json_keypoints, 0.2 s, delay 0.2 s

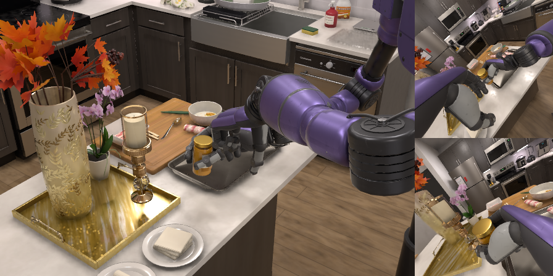R 775 -322 142, 82 39 -42, 43 -90 0, 29, tips 25 53 216, 41 104 218, 11 113 218, -18 77 98, -39 73 89. L 644 -101 275, 0 0 -100, -45 89 0, 74, tips 27 -32 218, 42 -132 219, 11 -132 219, -17 -70 116, -37 -68 104. Camera 925 1186 1149, -11 -85 -52, -99 14 -1
{"right": {"points": [677.3, -368.8, 192.3, 764.7, -299.5, 141.6, 786.1, -344.1, 141.7], "thumb": [25.3, 52.9, 216.2], "index": [40.6, 104.4, 218.1], "middle": [11.3, 112.6, 217.8], "ring": [-18.0, 76.6, 97.7], "little": [-38.8, 73.0, 88.8]}, "left": {"points": [644.5, -100.6, 395.3, 623.1, -58.8, 275.2, 665.6, -143.0, 275.4], "thumb": [26.6, -31.8, 217.8], "index": [41.9, -132.1, 219.3], "middle": [10.7, -132.4, 219.4], "ring": [-17.0, -70.2, 115.5], "little": [-37.5, -68.3, 104.0]}}

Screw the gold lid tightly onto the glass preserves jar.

{"right": {"points": [722.7, -449.4, 197.9, 817.0, -393.2, 146.5, 829.9, -425.2, 146.7], "thumb": [21.7, 71.7, 211.3], "index": [39.9, 99.4, 216.9], "middle": [10.9, 108.3, 216.0], "ring": [-18.1, 75.7, 97.0], "little": [-37.5, 72.6, 89.8]}, "left": {"points": [644.4, -100.8, 395.1, 622.9, -59.0, 275.1, 665.3, -143.0, 275.1], "thumb": [26.5, -31.8, 217.8], "index": [41.9, -132.5, 219.4], "middle": [10.7, -132.3, 219.3], "ring": [-17.0, -70.0, 115.2], "little": [-37.0, -68.3, 103.8]}}
